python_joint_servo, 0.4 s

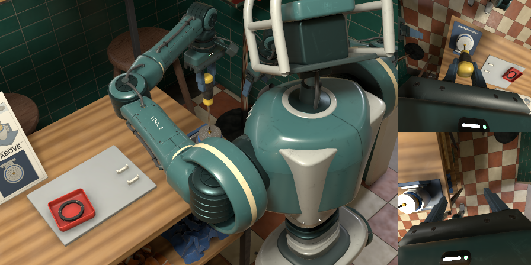R joints 38 61 -40 116 -119 88 38, 448 -300 190, 28 3 -96, 8 -100 -1, 86. L joints 94 -3 -83 74 93 -98 83, 439 -92 317, -2 0 -100, -11 99 0, 29. Torso joints 482. Base. Camera -403 612 1172, 57 -45 -69, -66 -75 -5
right.servo_j([0.663, 1.067, -0.706, 2.033, -2.083, 1.534, 0.656])
right.gripper.move(0.086)
left.servo_j([1.642, -0.048, -1.440, 1.294, 1.624, -1.713, 1.457])
left.gripper.move(0.029)
torso.move(0.482)
base.move(0.000, 0.000, 0.000)

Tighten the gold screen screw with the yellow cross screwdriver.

right.servo_j([0.661, 1.068, -0.707, 2.031, -2.085, 1.531, 0.655])
left.servo_j([1.642, -0.034, -1.446, 1.312, 1.630, -1.698, 2.248])
left.gripper.move(0.000)
torso.move(0.483)
